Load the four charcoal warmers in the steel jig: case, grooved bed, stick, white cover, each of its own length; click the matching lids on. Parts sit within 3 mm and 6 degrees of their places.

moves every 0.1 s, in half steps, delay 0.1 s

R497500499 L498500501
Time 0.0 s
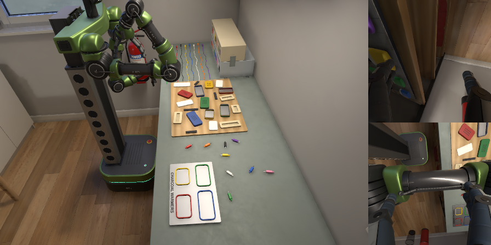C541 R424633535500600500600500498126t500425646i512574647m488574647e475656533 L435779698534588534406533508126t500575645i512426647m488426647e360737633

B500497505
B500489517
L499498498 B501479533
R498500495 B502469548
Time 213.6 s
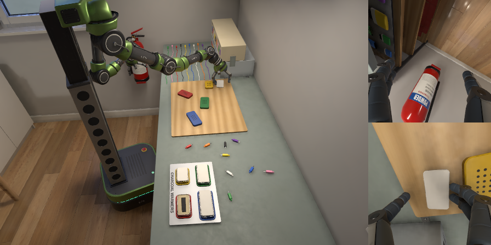C541 R555729612514599498402514514076t500453645i512546647m488546646e465663560 L394736682518588544411533470126t500575645i512426647m488426647e351694592

R497478499
R495468498501500502500
R491468499502500510500
R489478500502500518500
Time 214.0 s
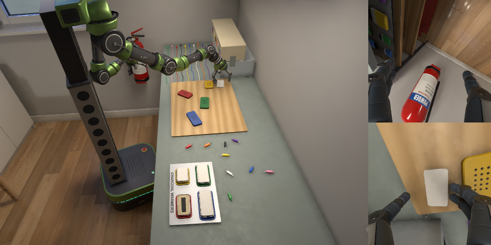C541 R555726612513599498402513514076t500453645i512546647m488546647e465663560 L394736682518588544411533470126t500575645i512426647m488426647e351694592

R487486500504500522500
R487492500504500522500
hold
hold
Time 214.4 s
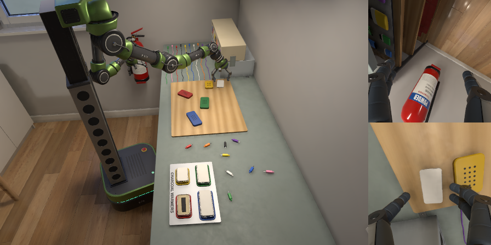C541 R553724612501600500401502515076t500453645i512546647m488546647e468659561 L394736682518588544411533470126t500575645i512426647m488426647e351694592

hold
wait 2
Rt500504497i500496497m500496497
Rt500511490i500490490m500490490
Rt500511499i500492500m500492500
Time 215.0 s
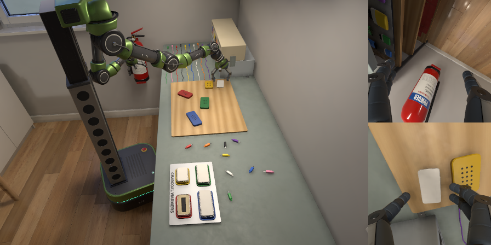C541 R553724612500600500401500515074t500454645i512545646m488545646e468659561 L394736682518588544411533470126t500575645i512426647m488426647e351694592

Rt500502497i500498497m500498497
Rt500503498i500498499m500498499
Rt500514494i500488495m500488495
Rt500502495i500498495m500498495
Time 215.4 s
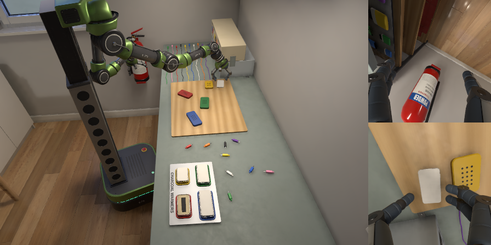C541 R553724612500600500401500515058t500462639i512537641m488537641e468659561 L394736682518588544411533470126t500575645i512426647m488426647e351694592

Rt500507497i500495498m500495498
Rt500494497i500504496m500504496
Rt500503498i500498499m500498499
Rt500494499i500503498m500504498
Ri500503499m500503499
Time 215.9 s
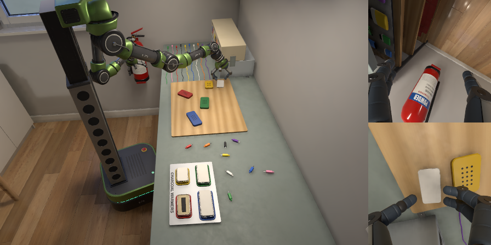C541 R553724612500600500401500515047t500468634i512532636m488532636e468659561 L394736682518588544411533470126t500575645i512426647m488426647e351694592

hold
Rt500498500
hold
hold
R497518497500498500500
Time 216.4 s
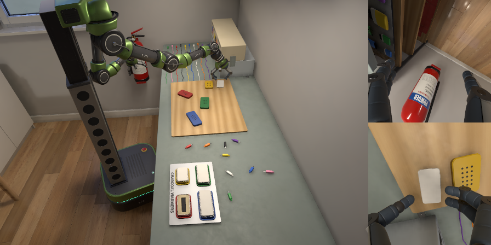C541 R553724612500600500401500515054t500464634i512535635m488535635e468659561 L394736682518588544411533470126t500575645i512426647m488426647e351694592

R497538497
R497548497
R499546498
R499534498
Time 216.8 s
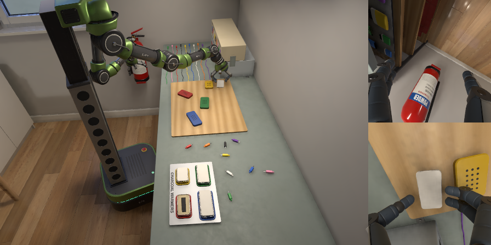C541 R553731612500600500401500514054t500464634i512535635m488535635e469657562 L394736682518588544411533470126t500575645i512426647m488426647e351694592

R499524498
hold
hold
hold
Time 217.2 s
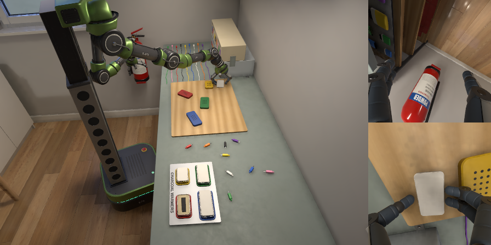C541 R553734612500600500401500514054t500464634i512535635m488535635e470656562 L394736682518588545411533470126t500575645i512426647m488426647e351694592

hold
Rt500504496i500496496m500496496
Rt500512496i500488496m500488496
Ri500488497
Rt500499500i500501500m500501500
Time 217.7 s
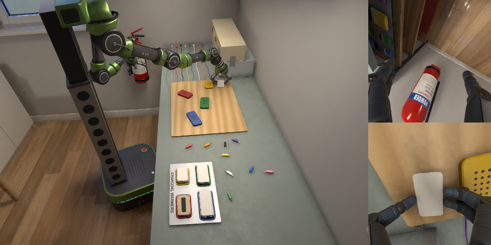C541 R553734612500600500401500514041t500471630i512529632m488529632e470656562 L394736682518588544411533470126t500575645i512426647m488426647e351694592

Rt500498500i500503500m500503500
Rt500506498i500495498m500495498
Rt500507498i500493498m500493498
Rt500506498m500494498
